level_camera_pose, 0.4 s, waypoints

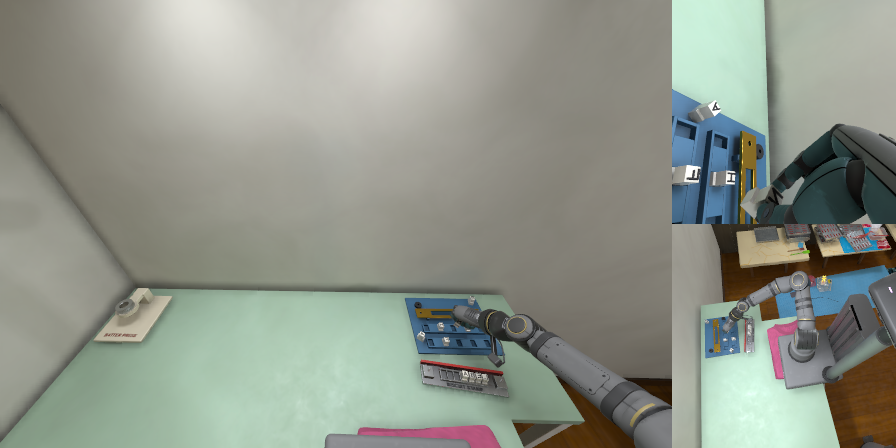R 375 668 422, 20 91 36, -71 -12 70, 4, tips 13 26 104, 14 48 106, 6 37 53. Base. Camera 1577, 0 58 81, 100 0 0
R594667356520591536429488570004t500500500i500500500m500500500 B500500500

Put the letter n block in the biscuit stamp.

R583670336508598516408501540000t501511497i502489496
